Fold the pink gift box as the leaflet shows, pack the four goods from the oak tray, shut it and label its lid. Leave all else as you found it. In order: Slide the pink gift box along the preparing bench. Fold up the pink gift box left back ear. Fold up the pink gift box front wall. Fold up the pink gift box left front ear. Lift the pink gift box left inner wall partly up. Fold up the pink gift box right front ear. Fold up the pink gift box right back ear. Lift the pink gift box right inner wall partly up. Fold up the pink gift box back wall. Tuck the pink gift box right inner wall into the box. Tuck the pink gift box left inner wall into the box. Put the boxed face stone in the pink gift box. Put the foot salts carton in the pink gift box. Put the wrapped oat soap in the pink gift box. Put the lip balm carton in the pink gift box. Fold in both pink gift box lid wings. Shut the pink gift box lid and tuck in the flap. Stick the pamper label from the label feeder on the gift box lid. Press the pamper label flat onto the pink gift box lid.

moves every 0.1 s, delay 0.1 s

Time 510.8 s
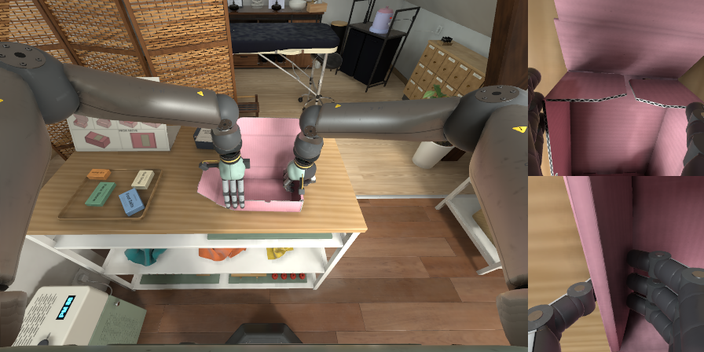C549 R530648368501598519400500504016t500483643i523518646m500517645r477515645e586547316 L478640361501600510499490600126t500576645i523426647m500426647r477426647e423533317 E500549

R503506500t500515494i500490497m500491497r500489496
R503507500
R503507499t500516493i500489496m500490497r500489496
R503508499
Rt500518492i500489496r500488495
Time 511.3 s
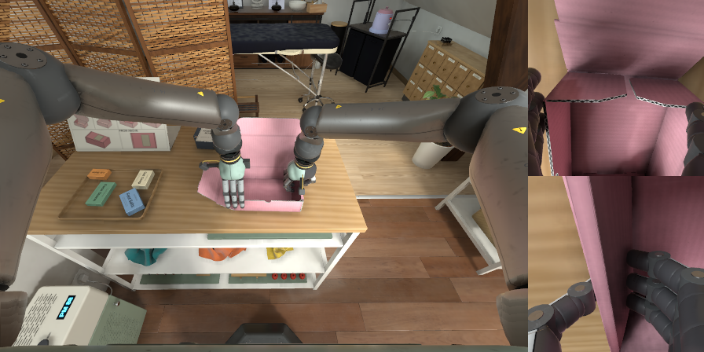C549 R530649369500598520400500504015t500483643i523517645m500516645r477515645e586547317 L478640361501600510499490600126t500576645i523426647m500426647r477426647e423533318 E500549

hold
hold
Rt500520491i500488496m500489496r500487495
R503506499
R503503499 Lt500489504
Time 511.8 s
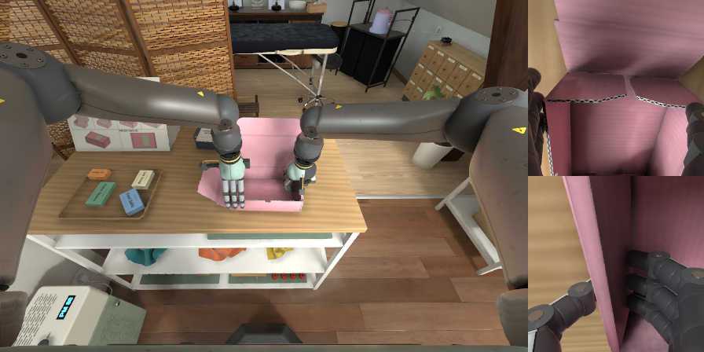C549 R530649369500598520400500504014t500484643i523517645m500515645r477514645e586547317 L478640361501600510499490600126t500576645i523426647m500426647r477426647e423533318 E500549

R503501499t500521490i500487496m500488497r500486495 Lt500489503
R502499499
R501498499t500522489i500486496m500487496r500484494 Lt500489503
Rt500523489r500484494
R500498500t500522489m500489496r500485494 Lr500501500
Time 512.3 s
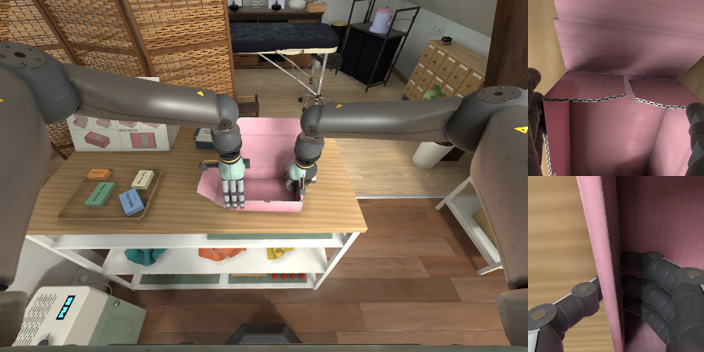C549 R531648368501598519400500504004t500488642i523510644m500510644r477510644e586547316 L478640361501600510499490600126t500576644i523426647m500426647r477425647e423533317 E500549

Rt500521489i500490496r500485494
Ri500489495m500489496
Rt500522489 Lt500488505
hold
R499501500 Lr500501499
R499504500
R499506500 Lr500499500
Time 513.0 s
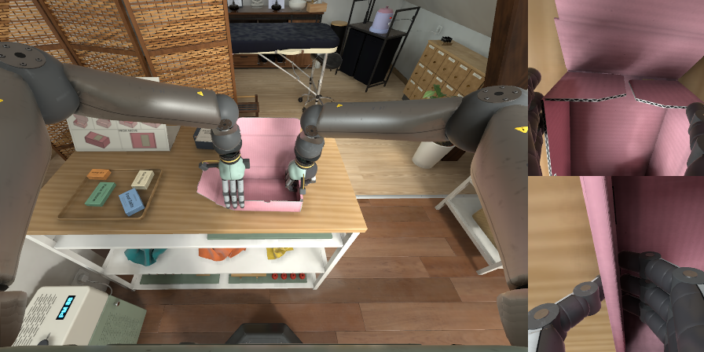C549 R531649368501598519400500504004t500488643i523509644m500510645r477509644e586547316 L478640361501600510499490600126t500576645i523426647m500426647r477427646e423533317 E500549

R499506500 Lt500488505
R499508500 Lr500500501
hold
Lr500501500
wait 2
R500507500t500513494i500493497m500494498r500490496 L498503497
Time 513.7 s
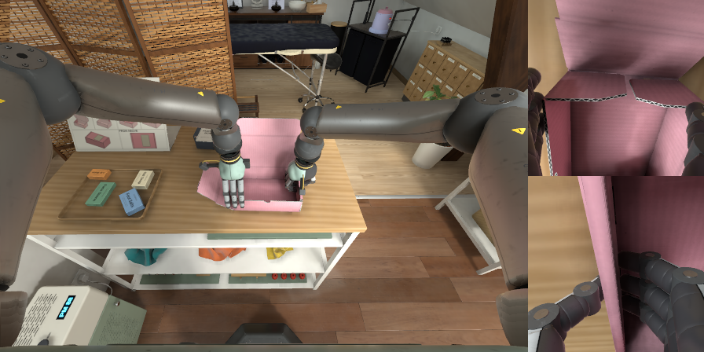C549 R531649369501598520400500504003t500488643i523509644m500509644r477509644e586547317 L478640361501600510499490600126t500576645i523426647m500426647r477426647e423533318 E500549

R500506500t500502500i500499500m500499500r500498500 L498498497
Rt500499500i500501500m500501500r500501500 L498498497
R501505499 Lt500491503
R501501499t500500499i500501500m500501500r500501500 Lt500493502
R500498498i500501500m500501500r500501500 Lt500495501
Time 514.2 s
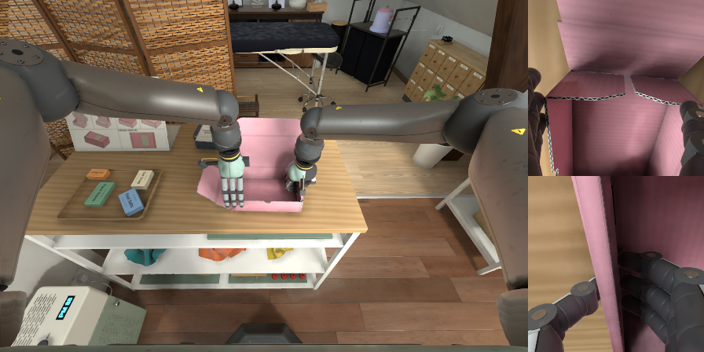C549 R531650368501598519400500504007t500486643i523511644m500511645r477511645e586547315 L478639360501600507499493600126t500571647i523426647m500426647r477426647e423532316 E500549

R500496498503500500500t500498500i500503500m500503500r500503500 Lt500496501
R500495499507500500500i500503500m500503500r500503500 Lt500497501
R500494499512500500500e508496497 Lt500498501
R499494498516500499500t500498501i500503501m500503501r500503501e508497497 Lt500499500
R500494498518500499500t500497501i500504501m500504501r500504501e508499497 Lt500499500
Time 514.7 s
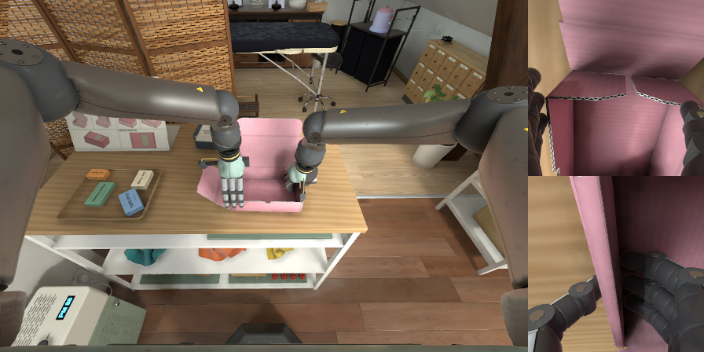C549 R531648368501595532400500504012t500484643i523514644m500514645r477514645e589546314 L478639360501600506500494600126t500572647i523426647m500426647r477426647e423532316 E500549

R499494498519500499500t500496501i500504501m500504501r500504501e507501497 Lt500500499
R499493498519500499500i500503501m500503501r500503501e505501497
R500493498518500499500i500502501m500502501r500502501 Lt500501500
R500493498518500500500t500498501i500502501
R500493498519500500500
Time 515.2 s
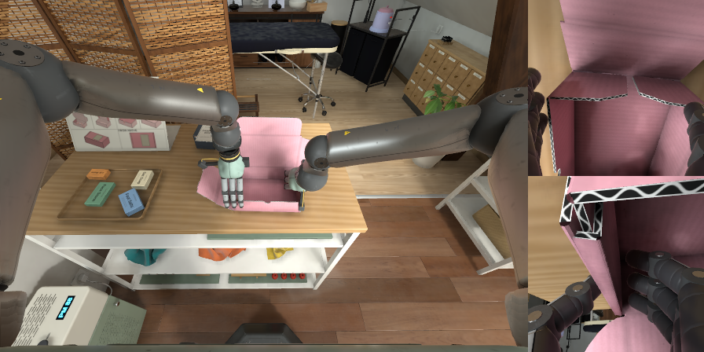C549 R531644368503578562400500504020t500480644i523518646m500518646r477518646e592546313 L478639360501600506500494600126t500575645i523426647m500426647r477426647e423532316 E500549

R500493499518500499500m500501500 Lt500498501
R500493499517500499500e493505503 Lt500498501
R499493499515500499500
R499494499512500499500
R500497499507500500500
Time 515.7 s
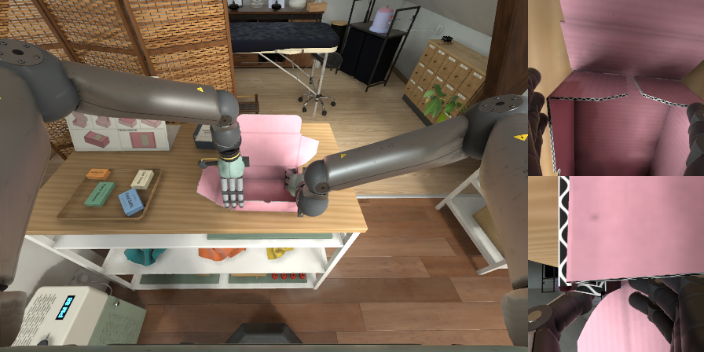C549 R531640369503556583400500504022t500479645i523519646m500519646r477519647e591549314 L478639360501600506499494600126t500577644i523426647m500426647r477426647e423532316 E500549

R500499499 Lt500497502
hold
Lt500496502
hold
Rt500509500i500491500m500491500r500491500
Rt500523493i500483494m500483494r500486497 Lt500495501
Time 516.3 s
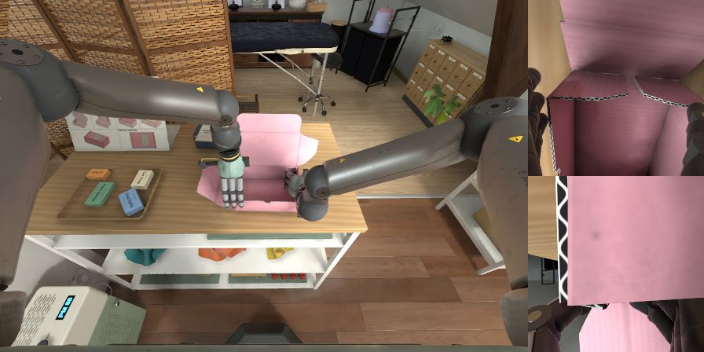C549 R531640369503553585400500504022t500479645i523519646m500519646r477519647e591550314 L478639360501600506499494600126t500577645i523426647m500426647r477426647e423532316 E500549

Rt500524492i500483493m500483493r500486495
Rt500521491i500484493m500484493r500489496
Rt500525486i500484492m500484492
Rt500525485r500496499
R499499498500500499500 Lt500495502
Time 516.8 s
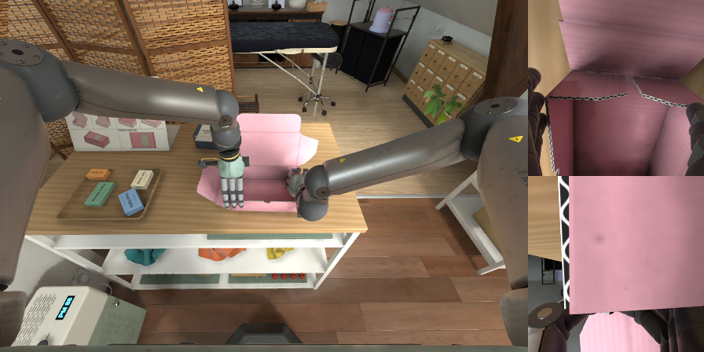C549 R531640369503553585400500504004t500490644i523510644m500511645r477503643e591550314 L478639360501600506499494600126t500576644i523426647m500426647r477426647e423532316 E500549

hold
Rt500524486
hold
Lt500495503
hold
hold
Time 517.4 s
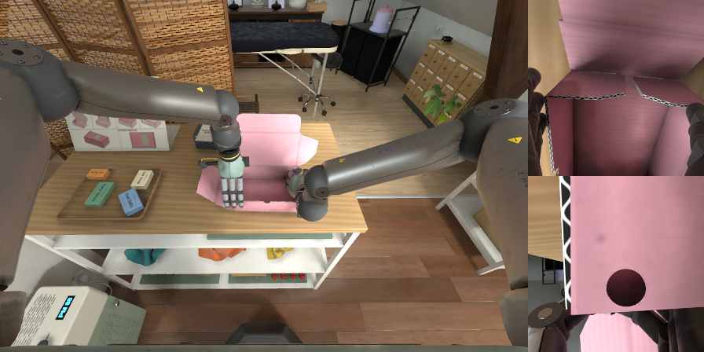C549 R531640369504553585400500504003t500490644i523511644m500511645r477501642e591551314 L478639360501600506499494600126t500576645i523426647m500426647r477426647e423532316 E500549

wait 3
R498499499
hold
hold
Lt500496501
R499500499
R499503499t500515493i500490496m500490496
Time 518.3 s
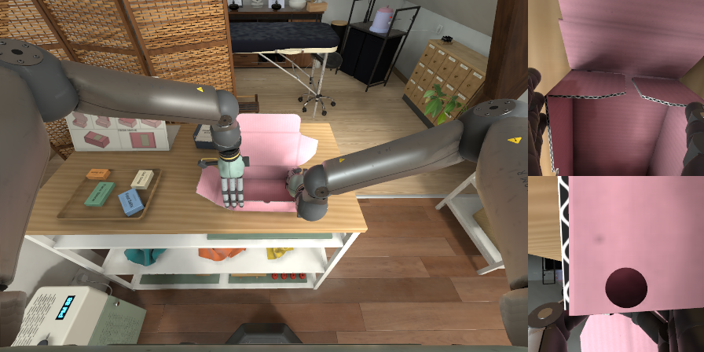C549 R531640369504553585400500504003t500490644i523511644m500511645r477501642e591551314 L478639360501600506499494600126t500575645i523426647m500426647r477426647e423532316 E500549

R499507499
R500510498
R500513498
R500516498
R500514498
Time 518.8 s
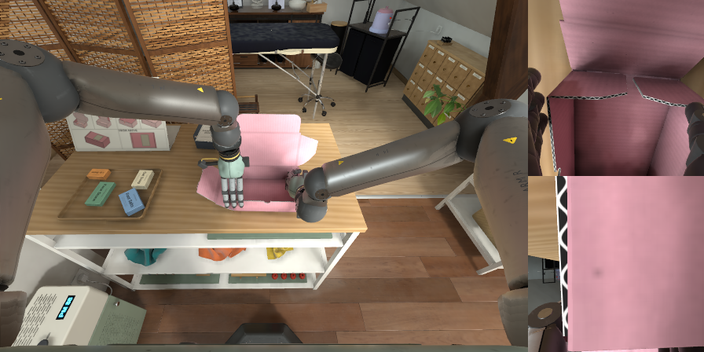C549 R531642370504552585400500504004t500490644i523511645m500511645r477501642e590551315 L478639360501600506499494600126t500575645i523426647m500426647r477426647e423532317 E500549

R500511498
R500512498
R500514498
R500515498
Rt500510496i500494498m500494498
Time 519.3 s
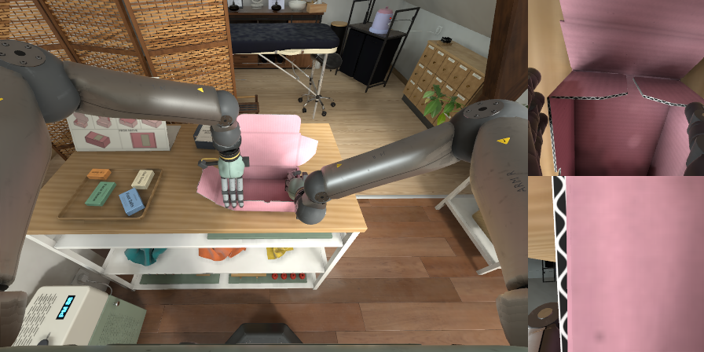C549 R531643370504551586400499504004t500490644i523511644m500511645r477500642e589552316 L478639361501600506500494600126t500575645i523426647m500426647r477426647e424533318 E500549

Lt500497502
Rt500510496
hold
Lt500497501
R500510497 L500501500
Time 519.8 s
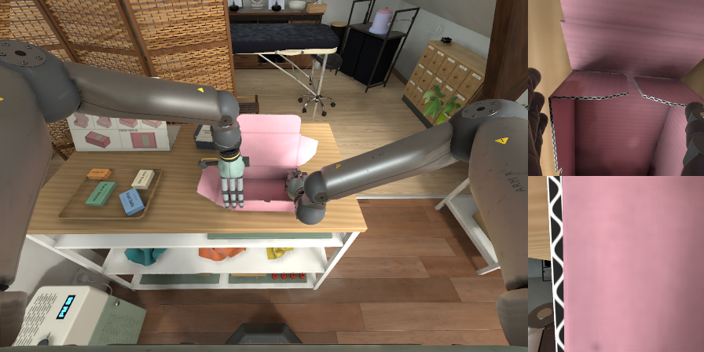C549 R531643371504550586400500504005t500489644i523510644m500511644r477500641e588552316 L478639361501600506500494600126t500575645i523426647m500426647r477426647e424533318 E500549

R500507497 L500499500
R500507498 L500495498
L499491496
L499484495t500500499
L500477496t500502499
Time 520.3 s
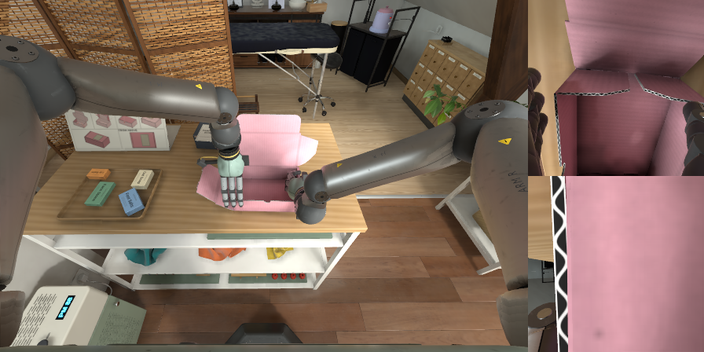C549 R531643370503551586400500504005t500489644i523511644m500511645r477500641e589552315 L477636359501600505500495600126t500573646i523426647m500426647r477426647e423531317 E500549

L500472496
L500473495e499482494
L500483497
hold
R500507498
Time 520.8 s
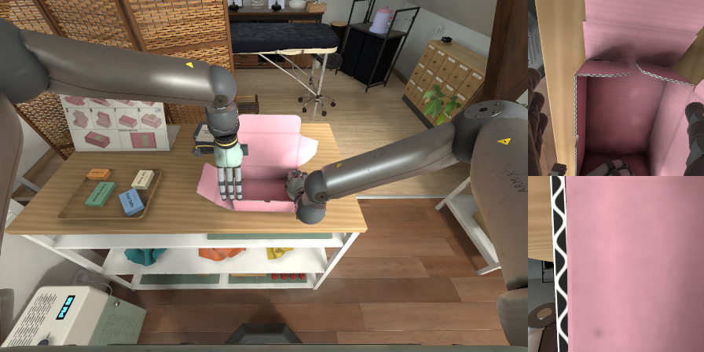C549 R531643370504551586400500504005t500489644i523511644m500511645r477500641e589552316 L478625358501600505500495600126t500575645i523426647m500426647r477426647e421523314 E500549

hold
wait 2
L499500499
L498500499
hold
hold
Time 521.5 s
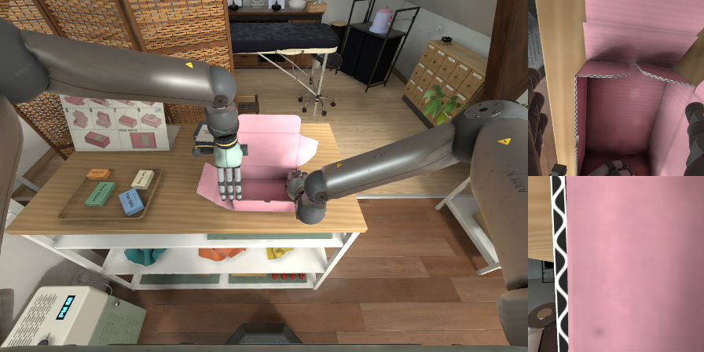C549 R531643370504552586400500504005t500489644i523511644m500511645r477500641e589552315 L477625357501600505500495600126t500575645i523426647m500426647r477426647e421523314 E500549

hold
L495500502499493499500t500496500i500503500m500503500r500504500
L490500503497486498500t500493500i500507500m500507500r500507500
L487499503497484497500t500490500i500509500m500510500r500510500
L487499504497484497500t500489500i500510500m500510500r500510500
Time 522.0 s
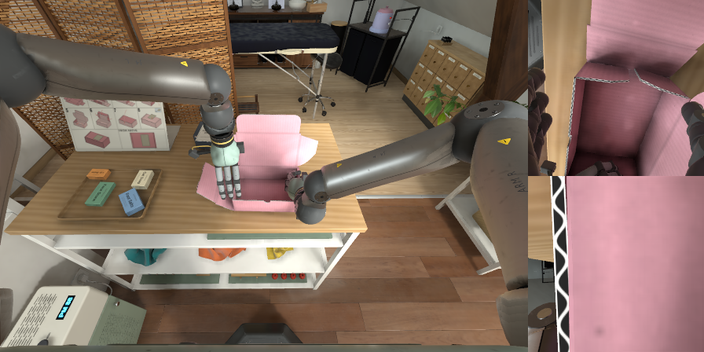C549 R531643370503552586400500504005t500489644i523511644m500511645r477500641e589552315 L474625358502600503486498599121t500570645i523432647m500431647r477432647e419525314 E500549

L488500504497484497500t500491499i500510499m500510499r500510499
L488500503497484497500t500493499i500510499m500510499r500510499
L488499503497484497500t500494500i500510500m500510500r500511500
L488499503497483497500t500494500i500510500m500510500r500511500
L488499504497484497500t500493500i500511500m500511500r500511500
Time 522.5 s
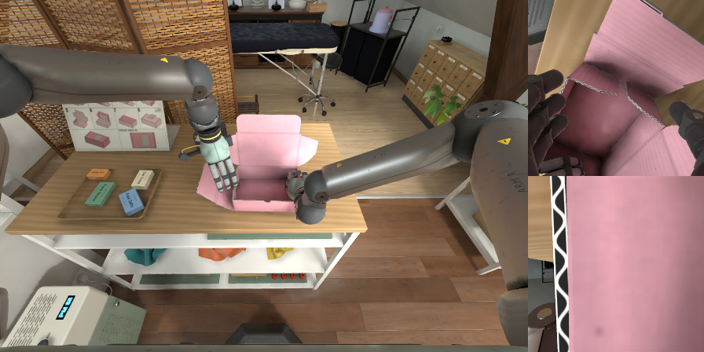C549 R531643370504552586400500504005t500489644i523511644m500511645r477500641e589552315 L468624360507600498458505590094t500559645i523447647m500447647r477448646e413528312 E500549

L487499504497484497500t500492500i500512500m500511500r500512500
L488499503497484497500t500491500i500512500m500511500r500512500
L488499503497484497500t500491500i500512500m500511500r500512500
L488500504497484497500t500490500i500511500m500511500r500505500
L488500503497484497500t500490500i500505500m500505500r500505500
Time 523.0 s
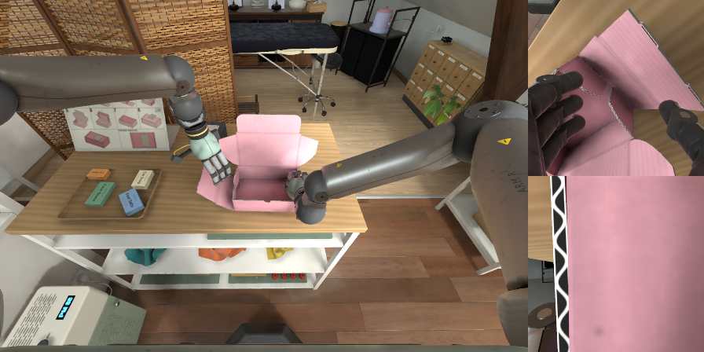C549 R531643370504552586400500504005t500489644i523511644m500511645r477500641e589552315 L462624363514599496433513573067t500548645i523464647m500463647r477465646e406531311 E500549

L488499503497484497500t500490500i500504500m500505500r500504500e491503496
L488499503497484497500t500490500
L488499503497484497500t500499500i500501500m500501500r500501500
L488500503497484497500t500492498i500506499m500506499r500505499
L488500504497484497500t500498500i500501500m500501500r500501500
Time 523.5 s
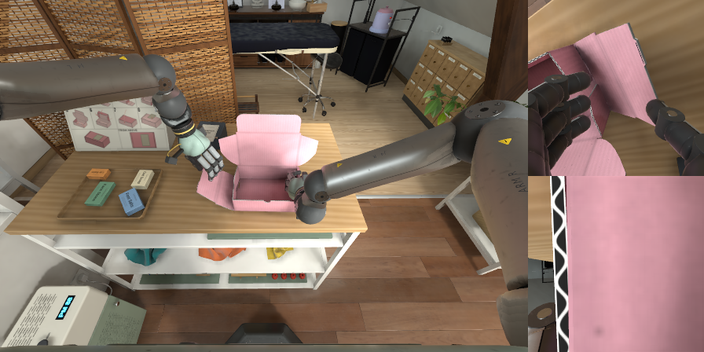C549 R531643370504552586400500504005t500489644i523511644m500511645r477500641e589552315 L455624365522598496414521546050t500537645i523470647m500470647r477469646e399534308 E500549

L488500503497484497500t500495500
L487500503497484497500t500491499i500503500m500503500r500503500
L486500503497485496500t500498500i500499500m500499500r500499500
L483503503497486496500
L481507502497488495500
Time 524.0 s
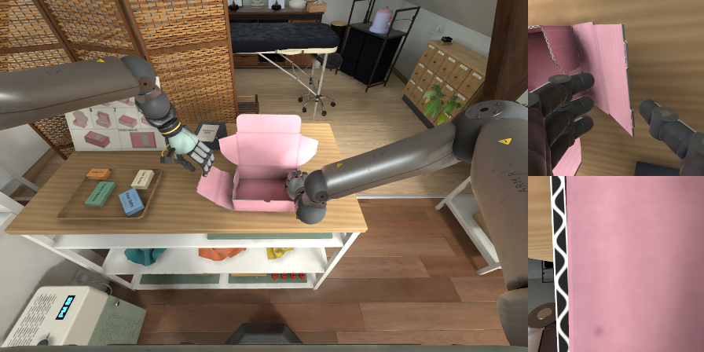C549 R531643370504552586400500504005t500489644i523511644m500511645r477500641e589552315 L448624366528596497406528521041t500531644i523472647m500472647r477471646e393537305 E500549

L479509502497490494500
L477510502498492494500i500499500m500499500
L478513502499494495500
L480516501499497495500
L482519500500499495500
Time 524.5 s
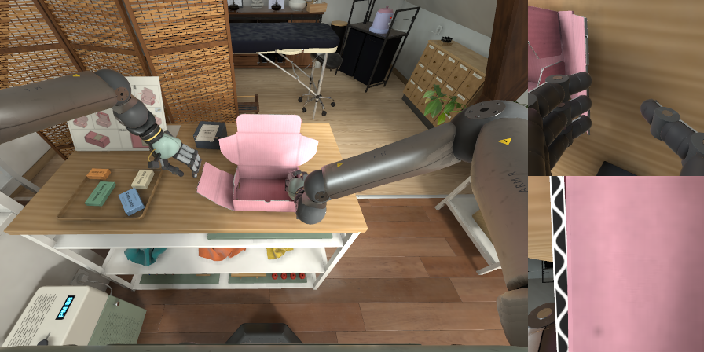C549 R531643370504552586400500504005t500489644i523511644m500511645r477500641e590552315 L437630368538592498408538505045t500532645i523470647m500470647r477470646e386543300 E500549

L484520500500500495500
L490521500500500496500e498510501
L498522500500500497500
L502524500500500498500
L505522499500500497500
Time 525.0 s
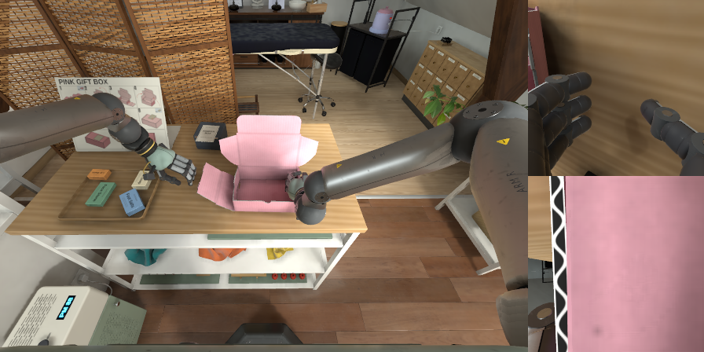C549 R531644370504552586400500504005t500489644i523511644m500511645r477500641e589552315 L431642368545589498411545504045t500532645i523470647m500470647r477470646e384550299 E500549

L515511499500500492500
L526498499500500486500
L535488499500500483500
L541483498499500482500
L545480497499500484500
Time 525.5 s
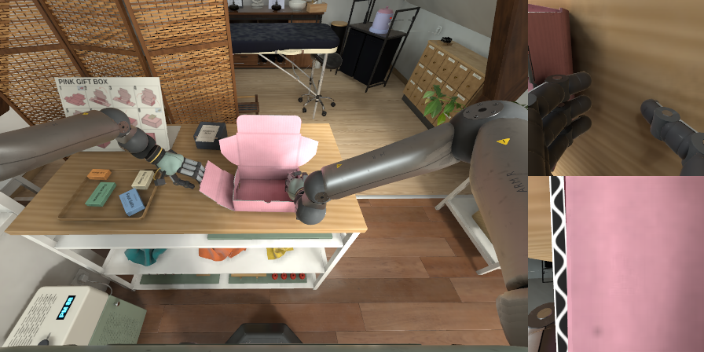C549 R531644370504552586400500504005t500489644i523511644m500511645r477500641e589552315 L444643368563578497423563504045t500532645i523470647m500470647r477470646e384557299 E500549

L546479498500500487500
L545482498500500491500
L543487498500500495500e507503507
L541495498500500499500
L536502499501500503500
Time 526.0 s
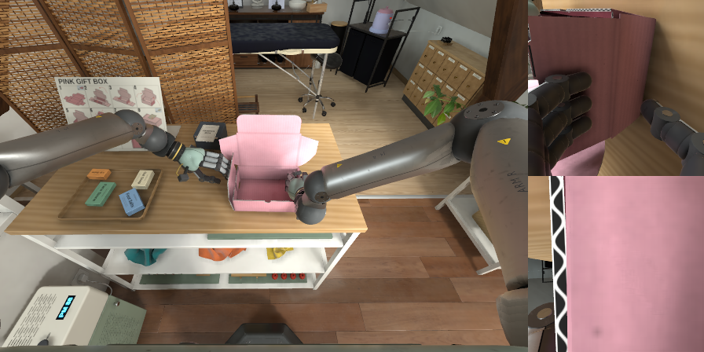C549 R531643370504551586400500504005t500489644i523510644m500511645r477500641e590552315 L467633366576565496435576503044t500532645i523470647m500470647r477470646e385561299 E500549

L529508500504499509500
L522510501508499514500r500499501
L515509502510499518500
L509506504510499519500
L504503503506499513500
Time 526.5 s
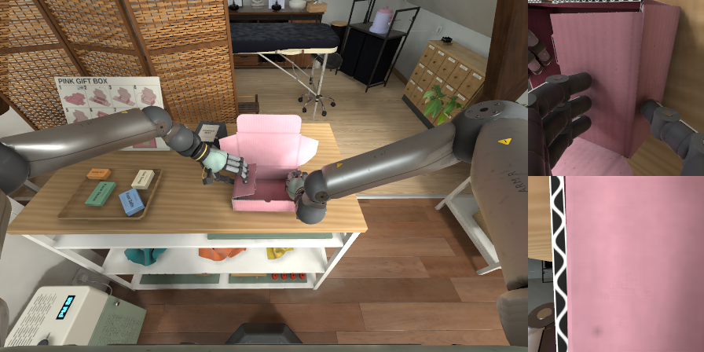C549 R531643370504552586400500504005t500489644i523511644m500511645r477500641e590552315 L479637367560580505420559510045t500532645i523470646m500470647r477469647e391560305 E500549

Li500499501
Lt500499500
hold
L500501500501499501500t500498500
L502502502504498508500
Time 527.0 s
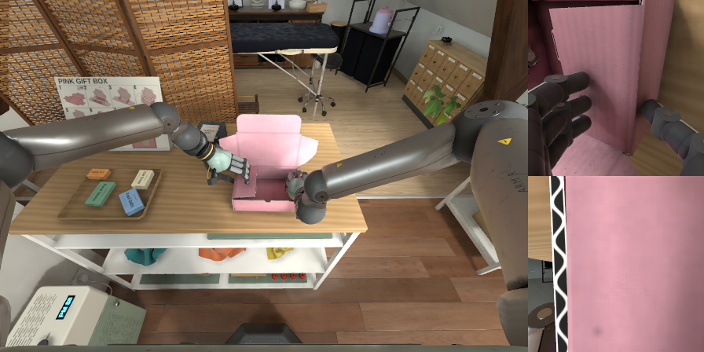C549 R531643370504552586400500504005t500489644i523511644m500511645r477500641e590552315 L480638368553584509415552511045t500533645i523469647m500470647r477469647e393557307 E500549

L504504504506498514500i500501500
L503503503505499511500
L502502501502499504500
L500500500i500502500
Lt500500501
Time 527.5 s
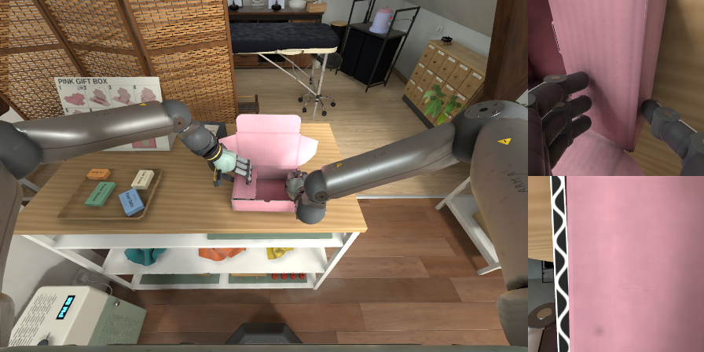C549 R531643370504551586400500504005t500489644i523511644m500511645r477500641e589552316 L480639369541590515409540512044t500532645i523468647m500470647r477469647e397555309 E500549

hold
L501501500500500502500i500503499m500502500r500502500
L501504502500499507500i500506500m500505500r500506500
L502507504501497513500
L502509505501497516500t500498499i500501500m500501500r500501500e532489517
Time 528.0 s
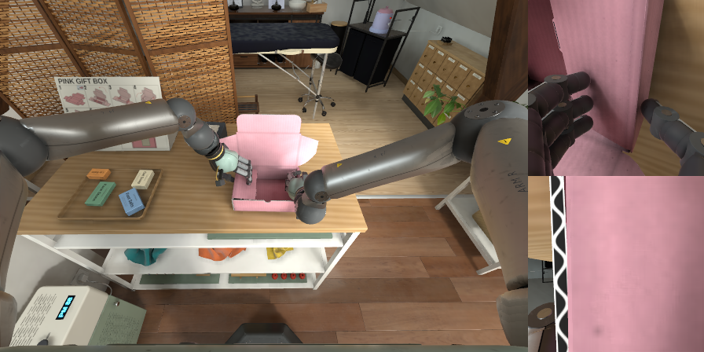C549 R531643370504552586400500504005t500489644i523511644m500511645r477500641e590552316 L480640370535592516407534511042t500532646i523469647m500472647r477473647e399554311 E500549

L501509505501497516500t500494498i500501499m500500499r500501499
L500509505501497515500t500493498i500501499m500501499
L499511504501497513500
L500510503501498511500
L500509502500498510500t500496500i500504500m500502500r500501500
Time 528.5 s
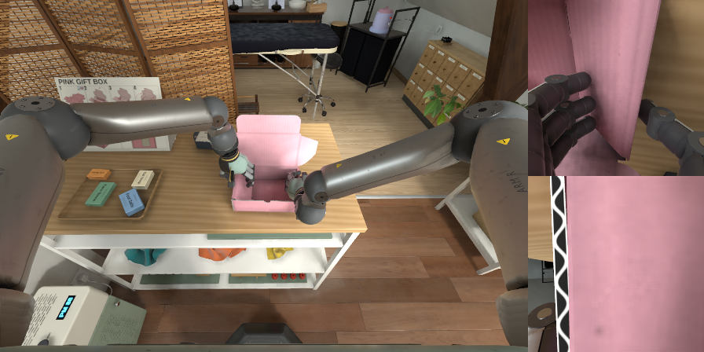C549 R531643370504551586400500504005t500489644i523511644m500511645r477500641e589552316 L480645372510598519401508506035t500527644i523470646m500474646r477475646e415551317 E500549

L501506501500499507500r500502500
L501505501m500503500
L500503500501500501500t500496499i500503500m500503500r500502500
Lt500494499i500503500m500503500r500503500
L500501499500500500500t500493499i500504500m500503500
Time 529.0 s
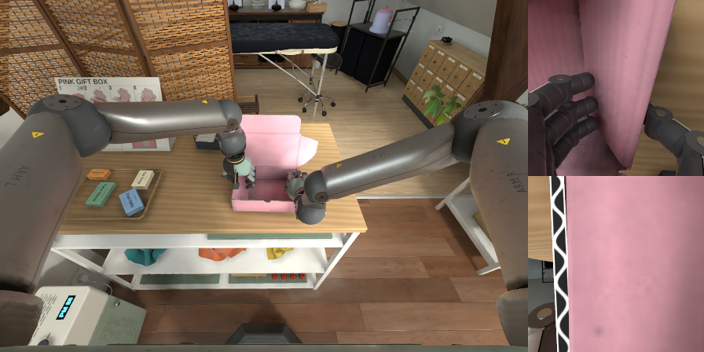C549 R531643370504551586400500504005t500489644i523511644m500511645r477500641e589552316 L480648373501598519400500505031t500525644i523473646m500476646r477477646e423551319 E500549

Lt500493498i500504499m500504499r500503499
Lt500492498i500505499m500505499r500503499
L501501500500500500500t500491497i500506499m500506499r500503499
L500500500t500490497r500503499
L499499499t500490497i500505499m500505499r500503500
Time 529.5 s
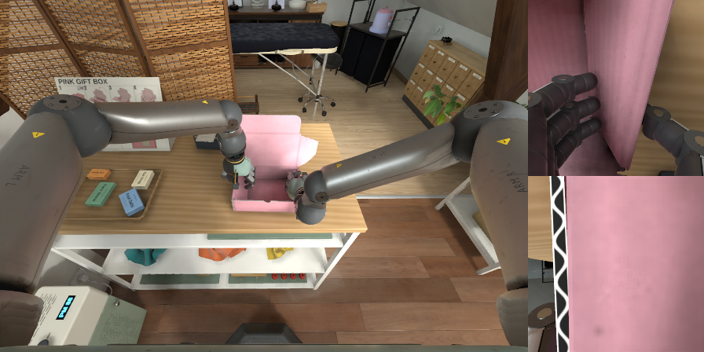C549 R531643370504552586400500504005t500489644i523511644m500511645r477500641e589552315 L480648373500598519400499505026t500523644i523476646m500479646r477481645e423551319 E500549

L498499499t500489497i500505499m500505499r500503500
L498499500t500489497i500505499m500506499r500504500
L498499500t500489497i500506499m500507499r500505499
L498499500t500489496i500506498m500508498r500506498
L498499500t500488496i500506499m500508498r500507498
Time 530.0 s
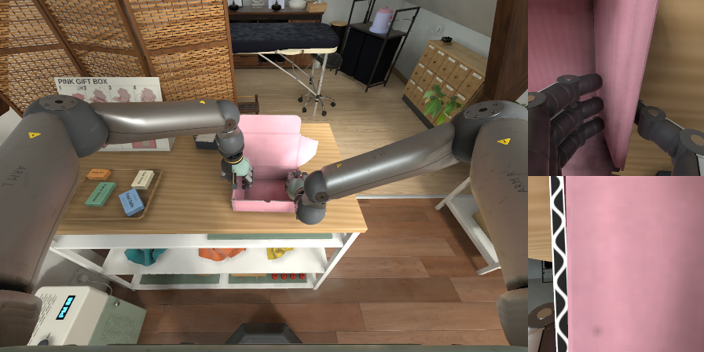C549 R531643370504552586400500504005t500489644i523511644m500511645r477500641e589552315 L479648372501598519400500505018t500518643i523479646m500482646r477483645e422551319 E500549

L497500500t500488496i500507499m500509498r500507498
L497501500t500487495m500509497r500508498
L497503500t500486495i500508498m500510497r500509498
L497504499t500485494i500509497m500511496r500509497
L497506499r500510497
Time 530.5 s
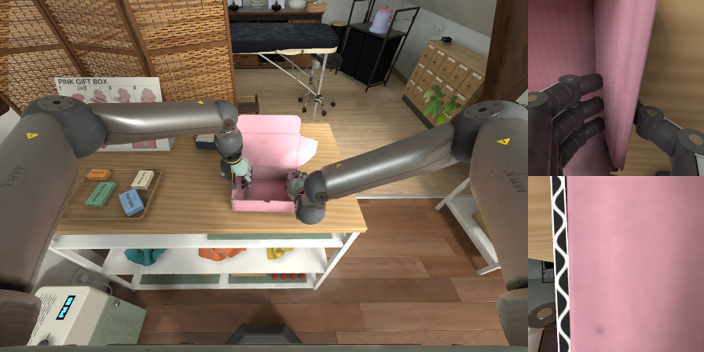C549 R531643370503552586400500504005t500489644i523511644m500511645r477500641e589552315 L478648373501598519400500505016t500516643i523480646m500482646r477484646e421551319 E500549

L497507500t500484493m500512496
L497508499t500483493i500509498
Lm500512496r500511496
Lt500482492i500510497
Lt500481492i500511497m500513496r500512496
hold
Lt500480491m500514496
L497505499t500479490i500512497m500514495r500513495
L497502499
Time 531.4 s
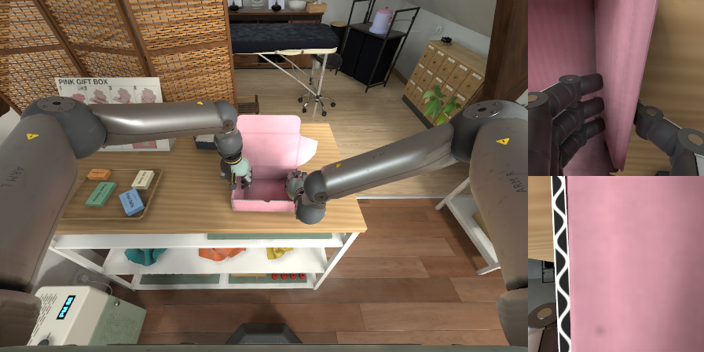C549 R531643370504551586400500504005t500489644i523511645m500511645r477500641e589552316 L478648373502598520400501505016t500516643i523481646m500483646r477485645e421552319 E500549

L497500499t500478489m500515494r500514494
L497499499t500477489i500513496
hold
Lt500476488i500514495m500516494r500515494
L498499500
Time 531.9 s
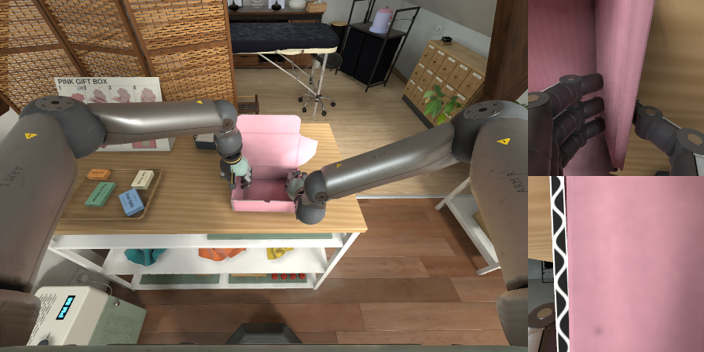C549 R531643370503552586400500504005t500489644i523511645m500511645r477500641e589552315 L478648372501598519400500505015t500515643i523481646m500483646r477485645e421551319 E500549

hold
Lt500478489i500512496
Lt500485493i500506498m500510496r500510496
hold
Lt500483491i500505499m500509497r500510496
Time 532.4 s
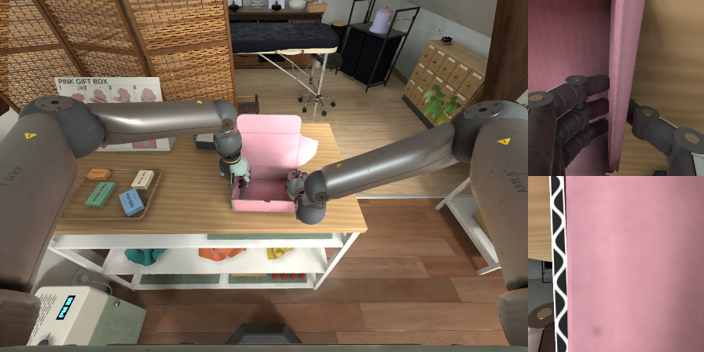C549 R531643370504552586400500504005t500489644i523511645m500511645r477500641e589552315 L477648373501598519400500505007t500512642i523486644m500488644r477488644e421551319 E500549

L500501499t500480489i500507498m500511496r500512495
L500504499
L501506500t500478488i500509497m500513495r500514494
L501506500t500479489i500510496r500514495
L501507500
